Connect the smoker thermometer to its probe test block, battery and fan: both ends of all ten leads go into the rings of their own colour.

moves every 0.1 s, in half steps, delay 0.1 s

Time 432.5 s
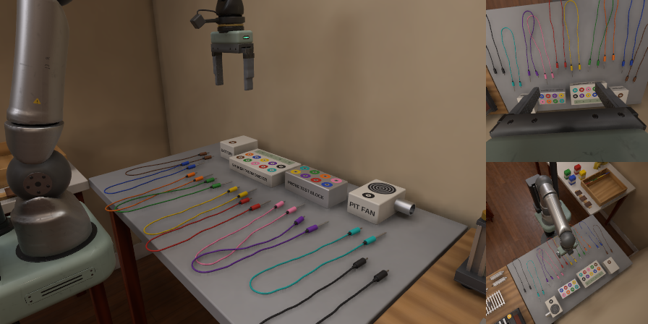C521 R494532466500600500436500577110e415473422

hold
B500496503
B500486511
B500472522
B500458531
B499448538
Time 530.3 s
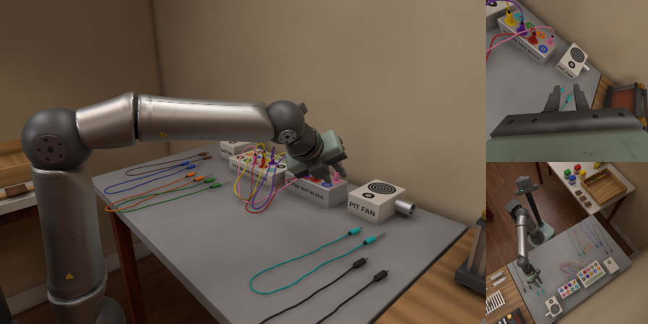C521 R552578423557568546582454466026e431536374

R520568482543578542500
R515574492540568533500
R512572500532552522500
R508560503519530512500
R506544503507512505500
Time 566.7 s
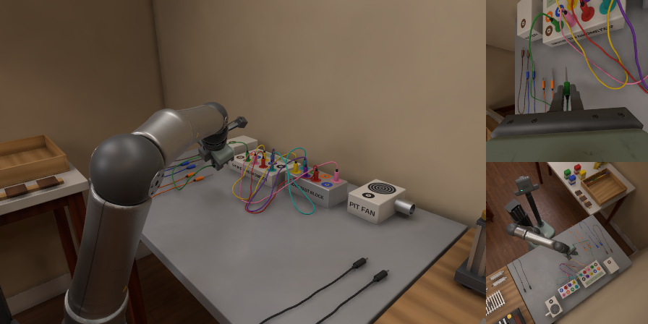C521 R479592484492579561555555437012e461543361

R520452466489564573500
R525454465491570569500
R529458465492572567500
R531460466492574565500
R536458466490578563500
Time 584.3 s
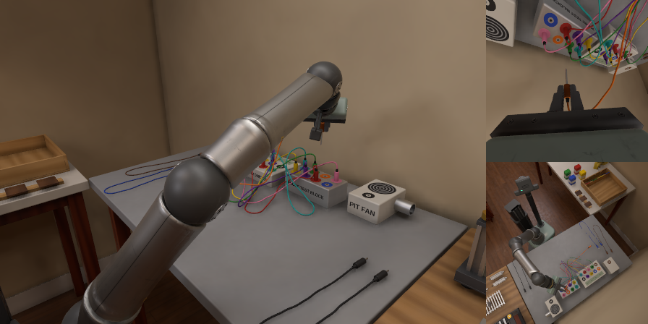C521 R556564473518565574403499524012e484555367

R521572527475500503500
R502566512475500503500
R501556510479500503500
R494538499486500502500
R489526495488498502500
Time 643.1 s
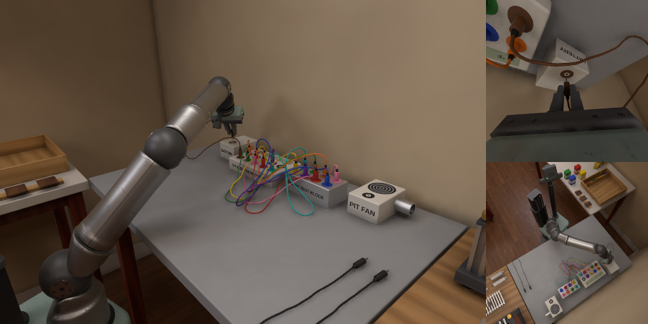C521 R487590557512581557402500520012e453563440

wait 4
R498504500
R496510498
R496512498
R500512500
R500516500
R500518500
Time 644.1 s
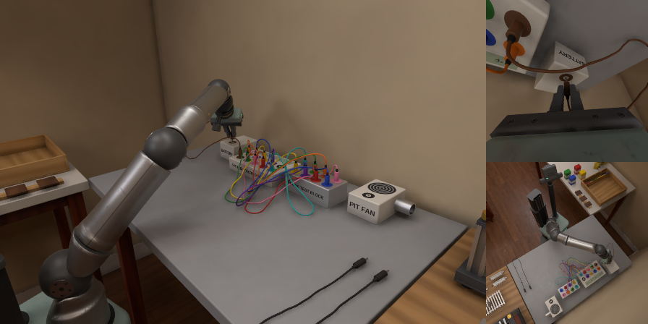C521 R486592557512581558402500520012e454563439

R500524500
R500528502496500501500
R502530502494500503500
R502530502
hold
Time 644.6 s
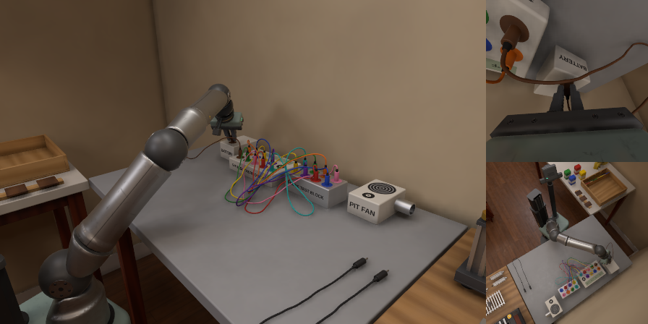C521 R487595557512581558402500520012e455563438

R500522502
R500514500496500501500
R500504500498500502500
R500502500
hold
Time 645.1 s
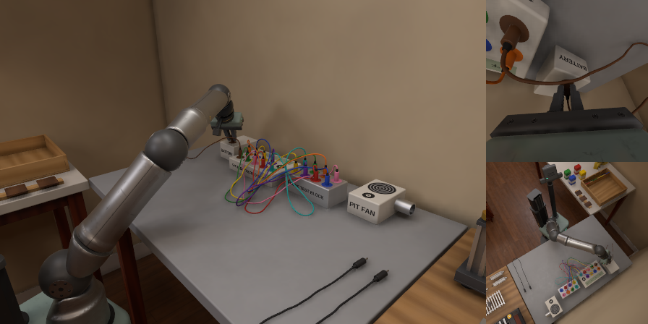C521 R487595557512580558402500520012e455564437

hold
hold
R500500500500500500510
R500500500500500500507
hold
R498500500
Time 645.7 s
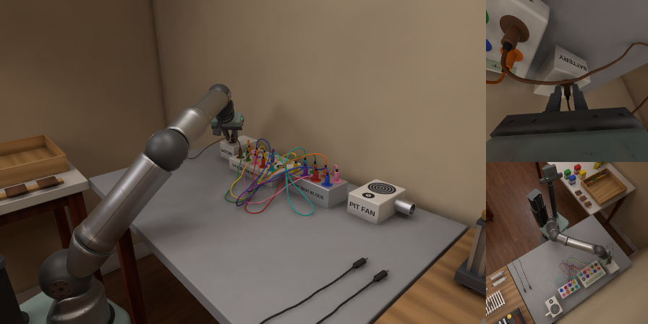C521 R487595557512581558402500520022e455564438

R499494496
R499482490
R496462481
R494438469
R490418450500502502500
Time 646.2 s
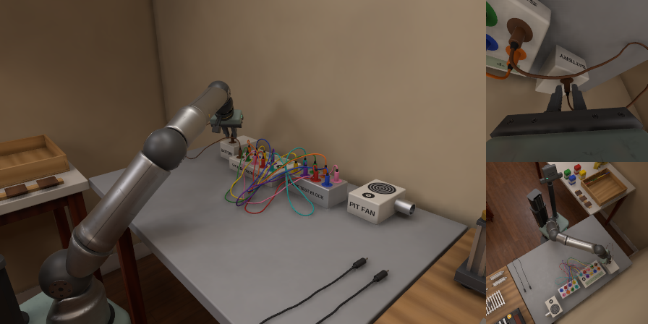C521 R486591555512581558402500520019e454562436

R486404436500508504500
R492410418503520510504
R507434398506536519500
R525462384509548527503
R535480379510554532500
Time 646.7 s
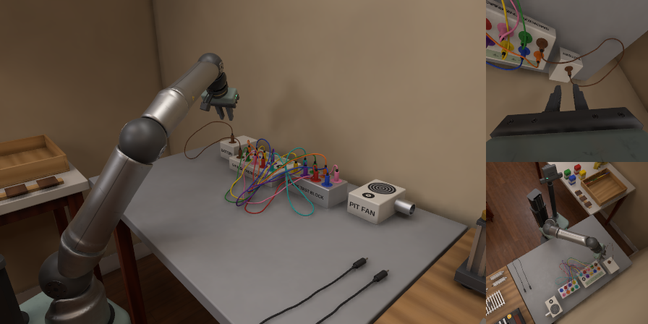C521 R485569535515580558407491536023e445552422

R545494379512560534500
R549500379514564536500
R551502379515568538500
R554504378517570538500
R553506380519572539500
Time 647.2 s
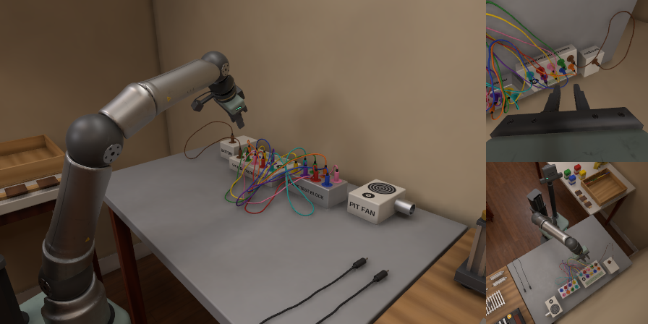C521 R496566502522579557449459576026e430544399

R553506380521576541500
R555506382523576541500
R555508382525576539500
R557510380527576540500
R557508380529578540500
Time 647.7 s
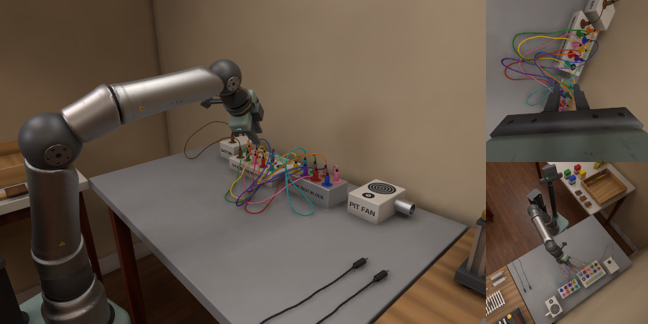C521 R511568469533577555527437573026e416541391

R559508382531576540500
R557510382532576538500
R559514380534574536500
R559514380534572534500
R561516381534570532500
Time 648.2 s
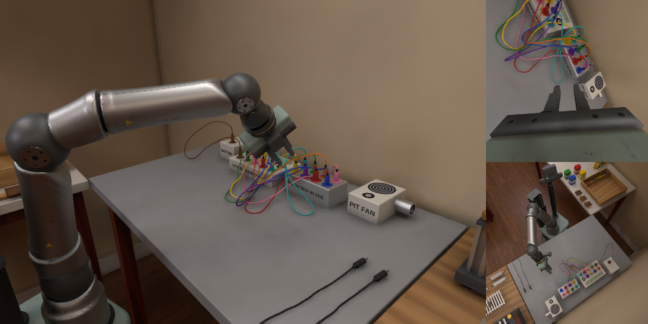C521 R526571436543575551583445511026e414541388

R559520382533566530500
R557526380533562528500
R559532382531560526500
R556548394530556522500
R552570410528550520500
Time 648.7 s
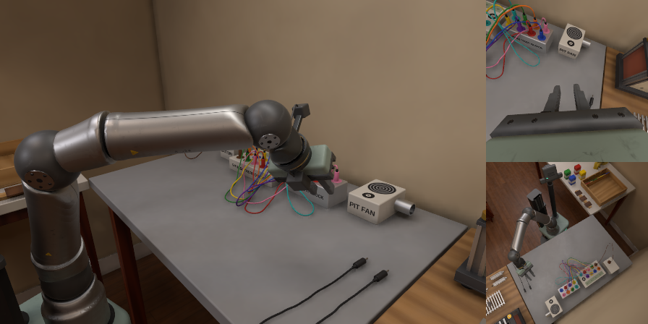C521 R542577403552573545580477445026e423547379

R540582438524540515500
R526586473517528510500e514512488
R513574496509516507500
R505550505
R502528502500502500500
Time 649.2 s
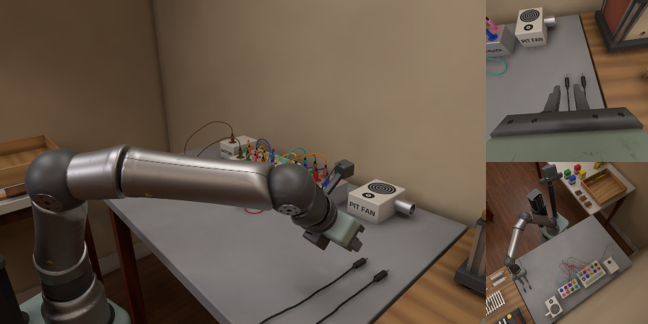C521 R552598390556572542559500420026e429552373

hold
hold
hold
R500500500
R504502502500500498500
R507506505502500496500
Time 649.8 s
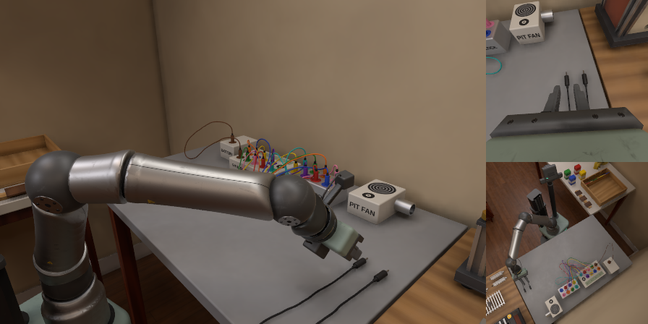C521 R552602390556572541559500419026e429553372

R513516510507500491500
R522524517512498483500
R528532522512498481500
R526538519510500487500
R518536516505500493500
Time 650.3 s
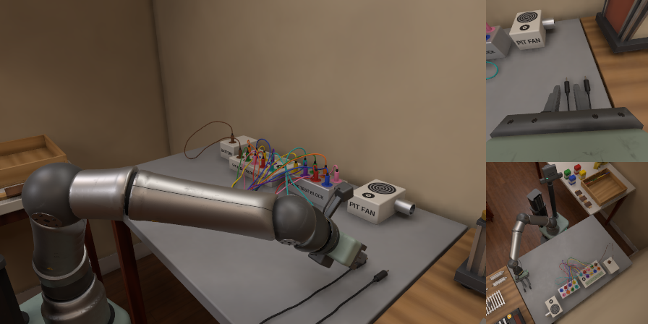C521 R557607393563562547559500420026e430556366

R511528509
R503516504500500500495
R502510500
R500506498500500500474
hold
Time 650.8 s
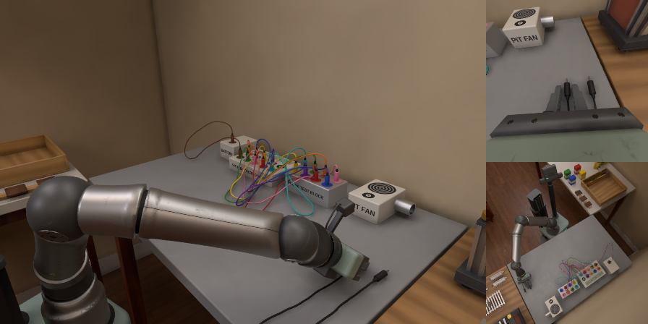C521 R559613396565559548559500420021e433560363

hold
hold
R498496498
R495484495496500500500
R485462492484500500500
R475442489465496504500
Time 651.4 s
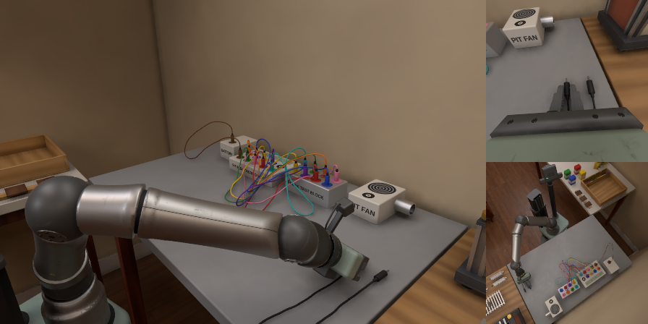C521 R559612395565559547559499420012e432559364

R459432505445488505500
R439430533427478505500e455436601
R428438558415464501500
R427458571411450501500
R430472576413440499500
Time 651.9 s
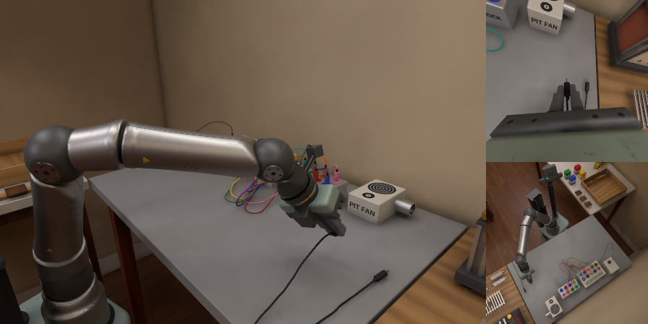C521 R546595401558579519572461443012e421544387

R436476577418434496500
R442478579424428495500
R445478582426424495500
R447476586428422497500
R446474596432422498500e435496583
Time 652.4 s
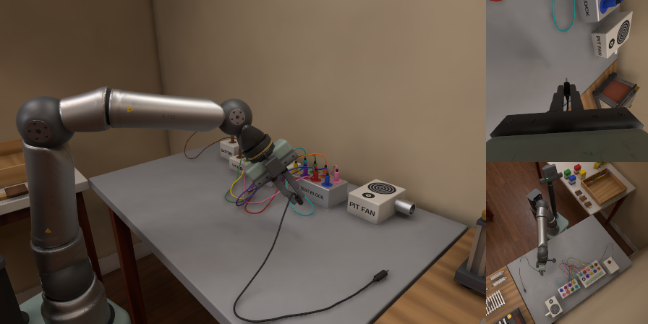C521 R529588422560580492577446534012e405536409

R447472604437424502500
R449466617443428505500
R463468622453434508500
R476472630465440508500
R496478629476442499500e583502436
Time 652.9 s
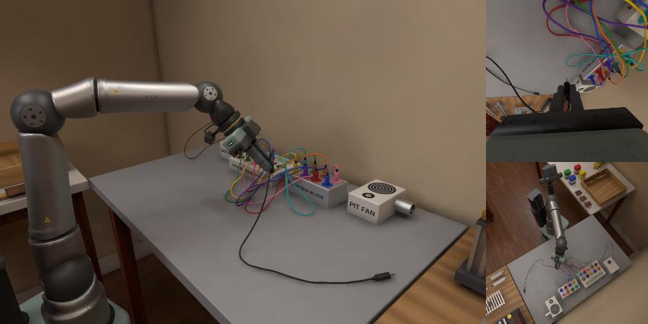C521 R516580452564576491529486595012e395536422

R516480629485442488500e596510441
R536486631494446481500e605520465
R555494628501458478500e608528489
R563502623504472480500e624542511
R567508621504488486500e630556542
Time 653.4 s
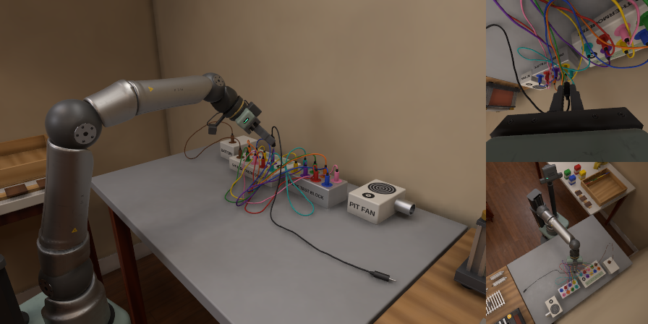C521 R522575487571569514480500598012e421540410

R562528598502498496500e609558562
R544556568499500508500e578550556
R526566532496500516500
R513562512496500520500
R502552500496500518500
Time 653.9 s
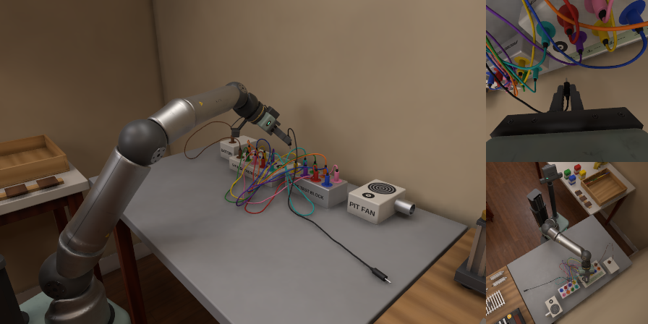C521 R535585510569570518474500597012e448554422

R497542496496502516500
R487528490496502514500
R474512483497500512500
R468500480499500508500
R472498482499500506500
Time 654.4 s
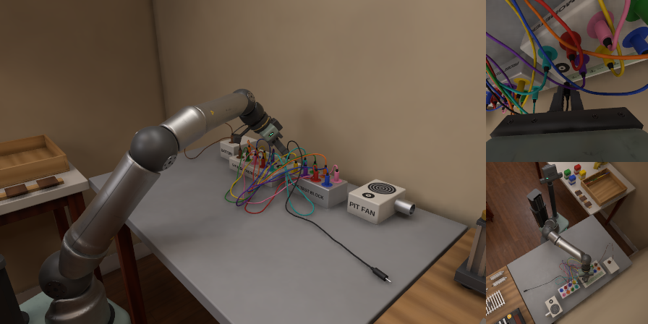C521 R533595508559579515474500597012e451557422

R481502488
R491500495
hold
hold
hold
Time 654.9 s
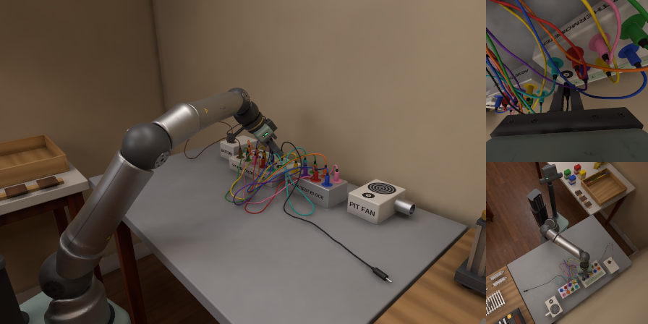C521 R528595506557581515474500597012e449555419

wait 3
R500504500
R500510500
R500512500
R500514500
R500516500
R500518500
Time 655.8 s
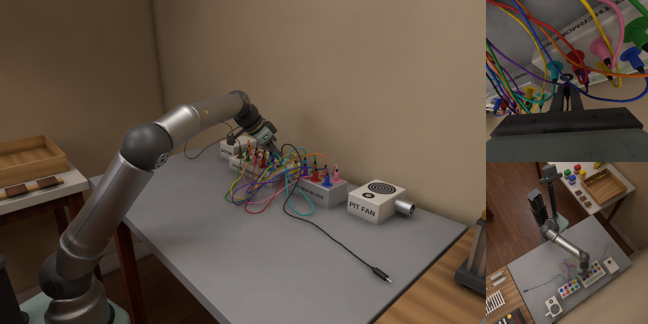C521 R528597506557581515474500597012e449555419

R500524500
R502528500498500504500
R502528500
R502528500
R502524500500500504500
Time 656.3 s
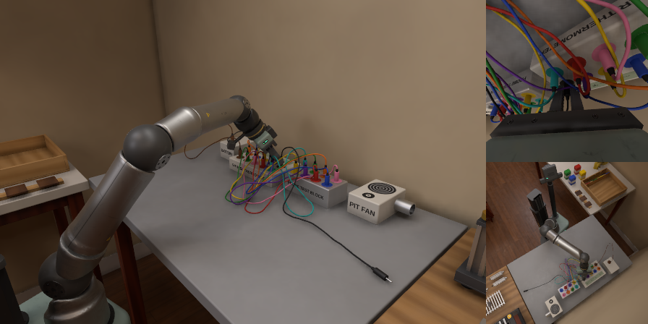C521 R528601506556581515474500597012e450555419

R502522500
R502512500500500504500
R500502500500500502500
R500500500500500500500
hold
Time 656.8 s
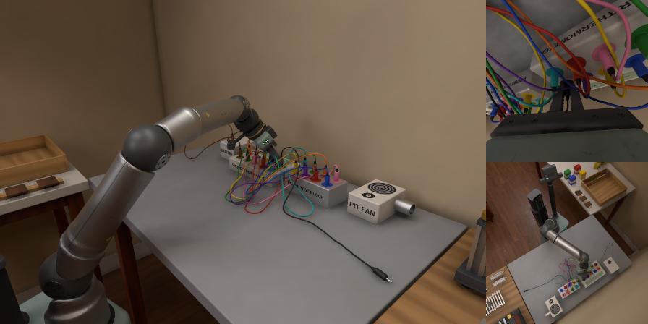C521 R528601506556581515474500597012e450555419

hold
R500500500500500500510
R500500500500500500507
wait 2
R496494498
R490482497
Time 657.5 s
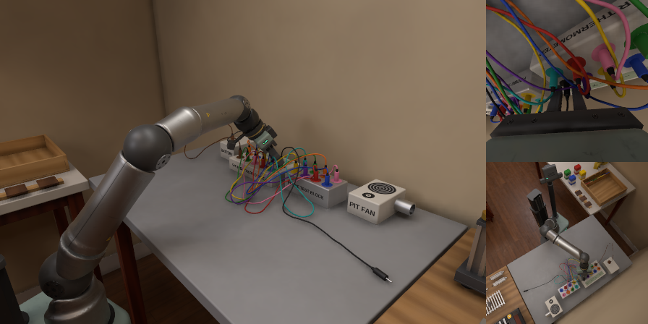C521 R528601506556581515474500597018e450555419

R479460493
R465434490
R449412486498498498500
R434400482492494497500
R443408457480488496505
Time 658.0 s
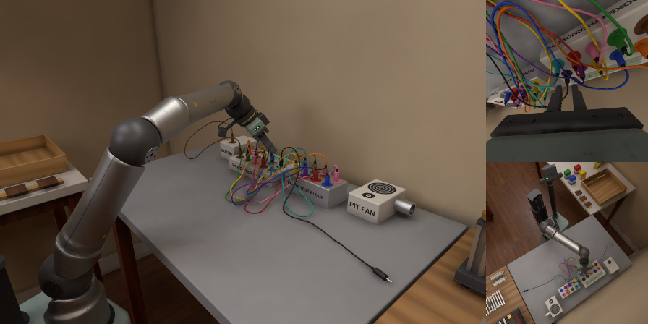C521 R521587504557581515473500596019e443550417

R476432416467480492500e441468470
R516460385457472491500
R540482374449468492500
R556496372442466497500
R562500375437464500500
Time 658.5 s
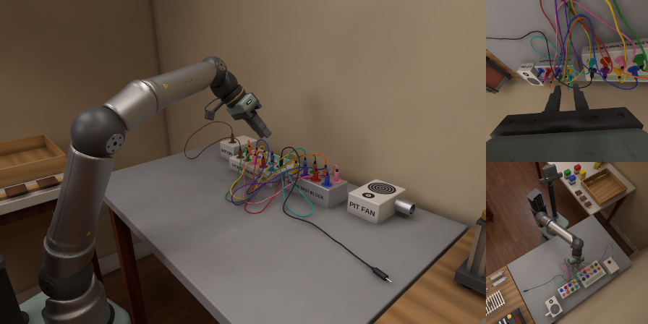C521 R517571480561579501455533583024e429543408

R566504375435462506503
R566504375432462512500
R570508376431462518500
R567508379433462524500
R567510381436464530500
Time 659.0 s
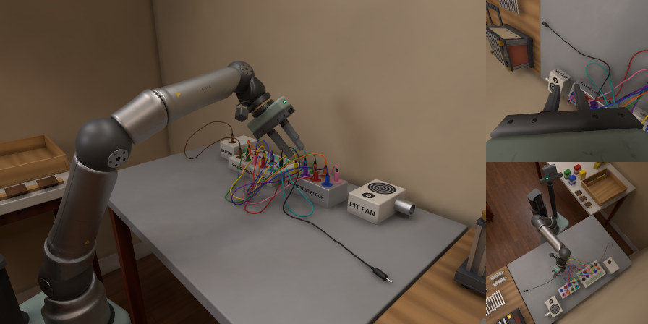C521 R535571446558577474429564530027e437547400

R567514379439466535500
R569522382443466539500
R567528383448468542500
R562546393454472543500
R554568404461474541500
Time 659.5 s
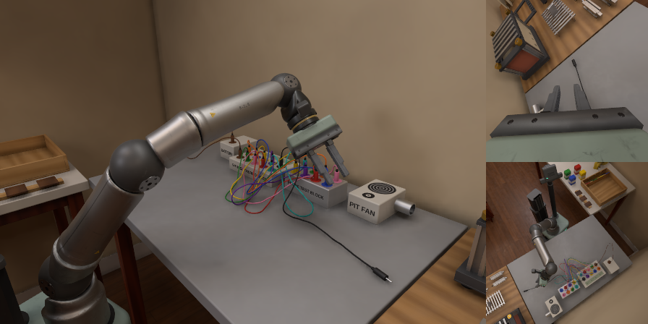C521 R553576413544574450410536474027e452558398

R543586429469478534500
R523592461481486526500
R510578485488492515500
R505552493495496505500
R500528496
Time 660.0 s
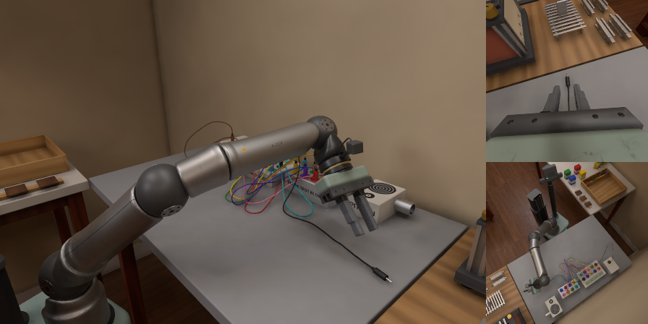C521 R562598397533572438411500454027e462569394

hold
hold
R500500500
hold
R502502498
R505508495496500498500
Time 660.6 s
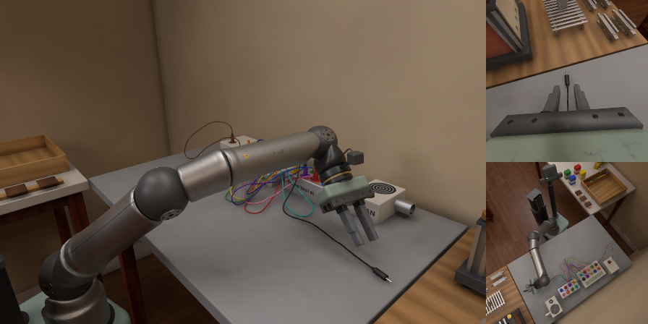C521 R562601396533572438412500453027e462569393

R508516485489498495500
R513524473481498490500e494496497
R516532470481500490500
R518540472487500492500
R513538475493500495500
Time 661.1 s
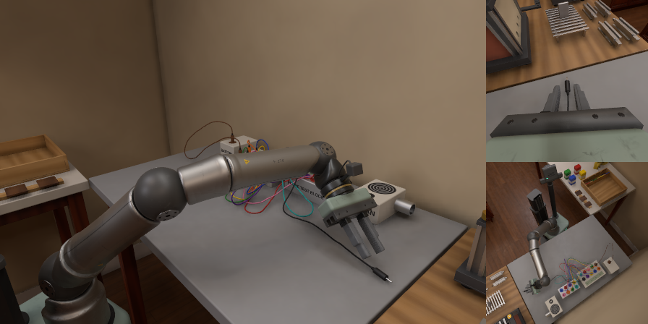C521 R565607391537562431412500453027e462569392

R508528485
R502516496500500500495
R500510500
R500504500500500500479
R500502500
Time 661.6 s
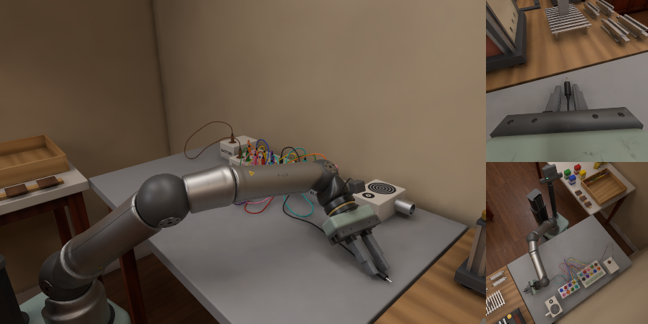C521 R567613388538559429412500453022e463571390

hold
hold
R498496502502500500500
R497486506506500501500
R494468513522500501500
R490454519546502500500
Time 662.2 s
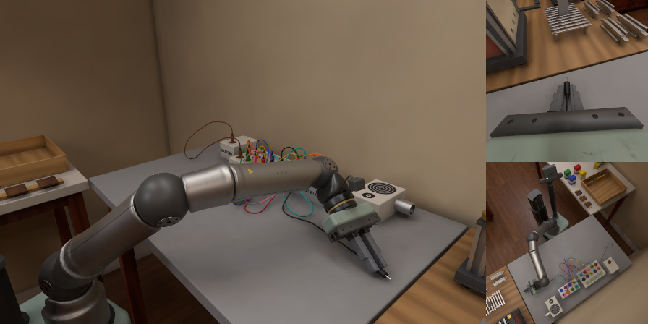C521 R567611389538562431412502453012e463571390

R485442524571508499500
R484436530591516501500
R482436534600526502500
R479438536600534504500
R479438540598542506500
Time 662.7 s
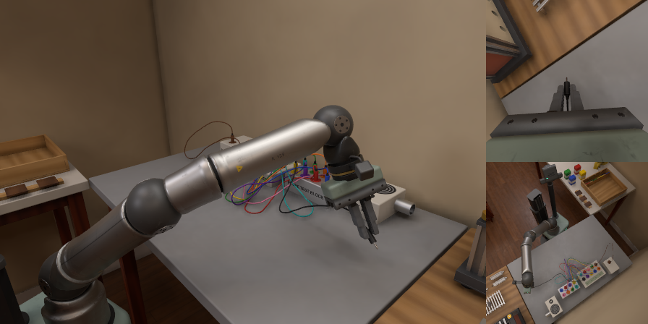C521 R562595396533594488407530481012e461571384

R481436542594550508500
R486432549588560509500
R497428560581566510500
R515432576572568505500
R534442599557568497500
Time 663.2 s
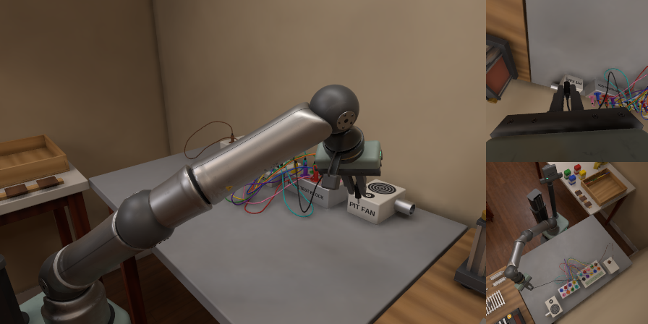C521 R560576410539581545415512552012e459573377

R550460615539552491500
R564482621524526487500
R561518608507508495500
R543556588491500509500
R529580560481500520500
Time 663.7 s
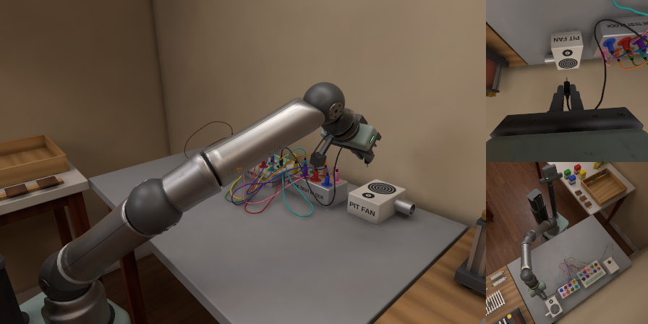C521 R573572439556567548435499576012e461571384

R523586527477500523500
R517572510482500518500
R514550504491500509500
R508526499
R504512500
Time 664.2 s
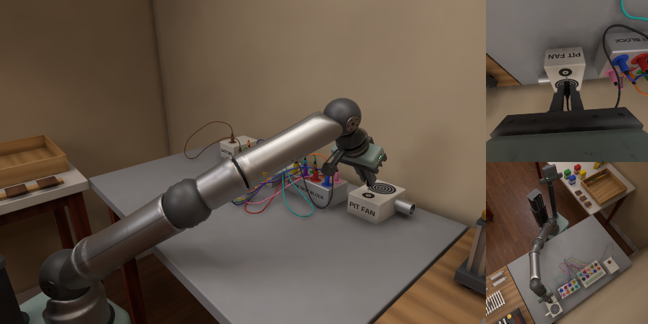C521 R579590445545581538435500576012e472580402

hold
R500500500
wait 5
R498502498
R497506496
R498510498
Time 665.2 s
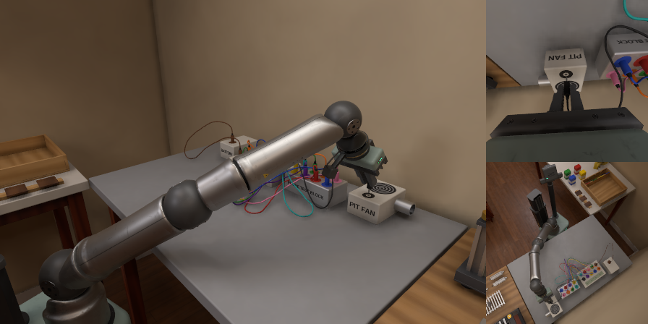C521 R579591445545581538435500576012e472580401

R500514500
R500516500
R500518500
R500524500498500504500
R500526500
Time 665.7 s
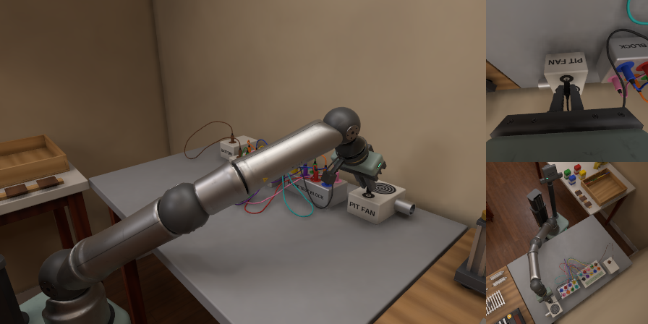C521 R579595445546580538435500576012e471580397

R502528500497500506500
R502528500
R502522500496500503500
hold
R500512500498500504500
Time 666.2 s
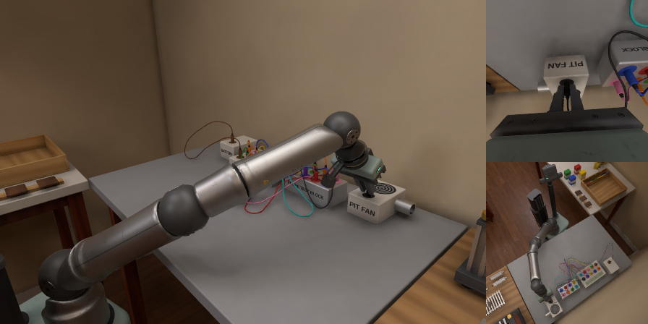C521 R579597445545581538436500576012e471580396

R500502498500500502500
R498500498
hold
hold
R498498498500500500510
R498498498500500500507
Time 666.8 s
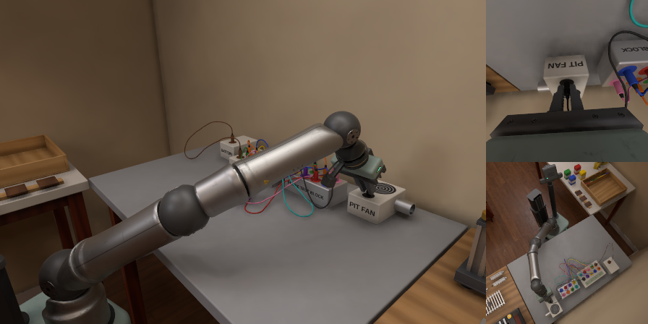C521 R579597445545581538435500576012e471580396

R500498500
hold
R498496498
R493484495
R485466488
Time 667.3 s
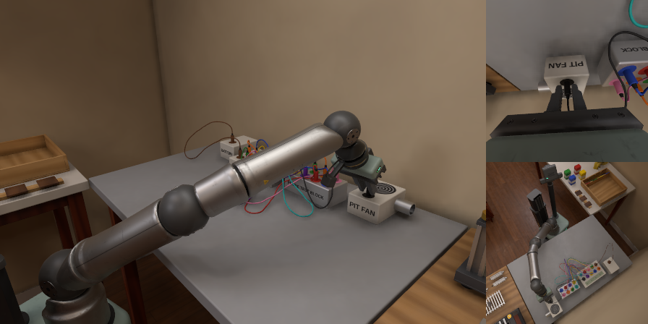C521 R578596444545581538436500576019e471580396

R474444479
R460424465
R447410455
R444402451500500502511
R444400451
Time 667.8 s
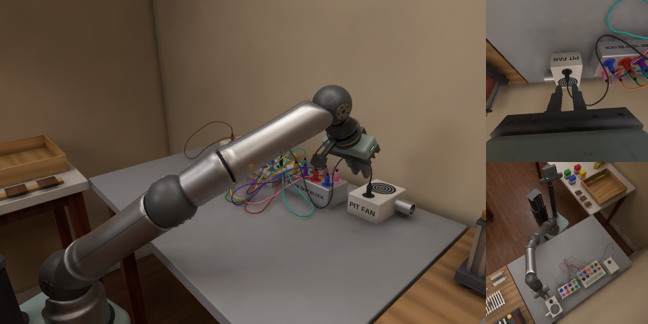C521 R570579437545581538436500577019e465573393

R449406457500500500517
R454418462
R467440474500500500503
R480460483e506496549
R489480491e512500546
